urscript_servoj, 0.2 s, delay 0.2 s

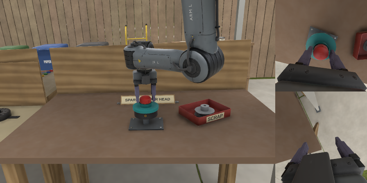R joints -20 3 -6 114 11 -94 -4, 316 -233 129, 0 0 -100, 0 -100 0, 94. L joints 3 -12 56 101 -71 -100 -146, 310 420 124, 0 0 -100, 34 -94 0, 58. Torso joints 668. Base. Camera -546 221 467, 91 25 -33, 24 -97 -5
servoj([-0.3441, 0.0545, -0.1081, 1.9952, 0.1889, -1.6482, -0.0684]) # right
rq_move(0) # right
servoj([0.0534, -0.2038, 0.9772, 1.7679, -1.2325, -1.7416, -2.5496]) # left
rq_move(98) # left
set_torso([0.668])
set_base([0.000, 0.000, 0.0000])

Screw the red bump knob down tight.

servoj([-0.0037, -0.1975, 0.9044, 1.8004, -1.0256, -1.7121, -2.1466]) # left
set_base([0.000, 0.000, -0.0001])
